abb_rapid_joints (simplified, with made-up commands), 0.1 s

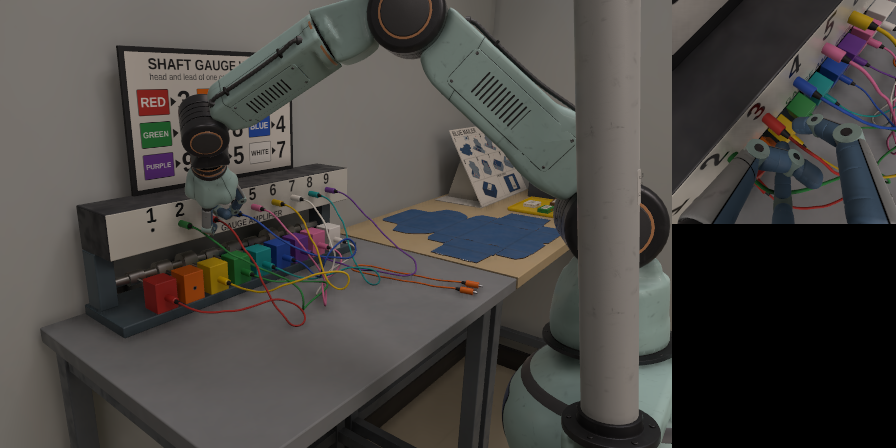R joints -25 34 81 -53 52 -130, 631 136 1030, 49 -42 -76, -87 -22 -44, 29, tips 0 28 102, 18 9 143, -18 8 143. Torso joints 272. Base. Camera -174 737 1295, 62 -74 -27, -77 -64 1
MoveAbsJ [-25.1,33.5,81.5,-53.2,51.9,-129.8], v10, fine, tool0;
g_MoveTo 29.1;
Set_thumb [0.0,28.3,101.6];
Set_index [17.8,8.6,143.2];
Set_middle [-17.9,8.0,143.0];
Set_torso [271.8];
Set_base [0.0,0.0,0.0];

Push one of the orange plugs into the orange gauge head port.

g_MoveTo 24.8;
Set_thumb [0.0,28.3,101.8];
Set_index [13.9,7.6,144.6];
Set_middle [-14.5,7.5,145.0];
